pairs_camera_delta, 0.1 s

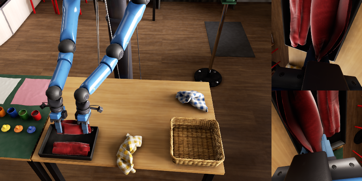R -414 212 1307, 1 89 46, -12 46 -88, 26. L -273 218 1303, 0 87 49, 10 -49 87, 13. Base. Camera 1156, -3 -70 -72

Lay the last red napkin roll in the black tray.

R: position x=-2 y=+0 z=+1 rotation rx=+0.6 ry=-1.0 rz=-0.5 grip=-6 | L: position x=-2 y=+0 z=-2 rotation rx=-0.3 ry=+0.1 rz=+0.0 grip=-4 | base forward=+0 left=+0 turn_left=+0.0
